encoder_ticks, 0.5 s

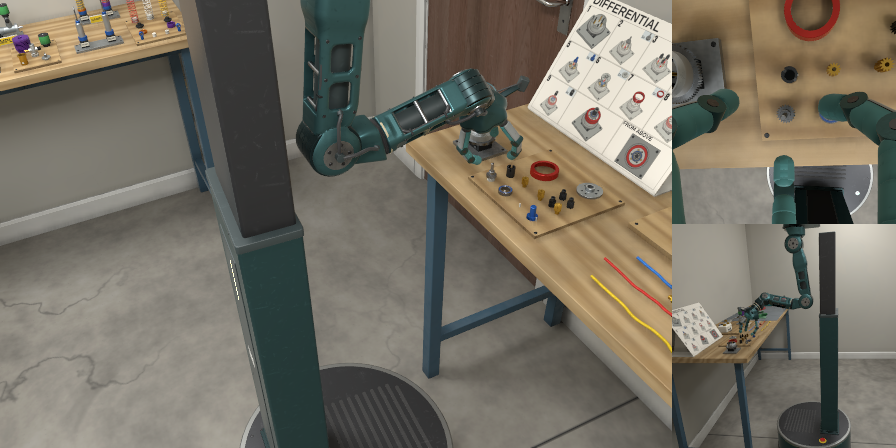R joints -2 -16 118 42 -61 112, 403 91 83, 37 10 -92, -47 -84 -28, 67, tips 0 -47 153, 34 19 153, -34 19 153. Torso joints 825. Base. Camera -255 -895 830, 23 75 -63, 94 -35 -6
2021,1870,3395,2527,1349,3319,67,0,-47,153,34,19,153,-34,19,153,825,0,0,2048

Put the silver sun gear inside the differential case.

2017,1860,3379,2539,1364,3300,57,0,-37,153,32,18,153,-32,18,153,825,0,0,2048
